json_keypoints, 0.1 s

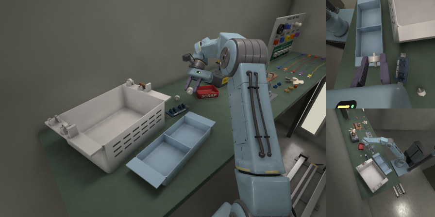R 508 -230 1047, -23 73 -64, 96 30 0, 26. Base. Camera 63 280 1387, 64 -54 -55, -64 -77 0
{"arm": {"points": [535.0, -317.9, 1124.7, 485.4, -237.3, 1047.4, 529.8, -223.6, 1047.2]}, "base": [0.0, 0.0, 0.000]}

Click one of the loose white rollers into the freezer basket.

{"arm": {"points": [553.3, -268.1, 1137.1, 516.9, -183.7, 1059.3, 536.0, -177.8, 1059.3]}}
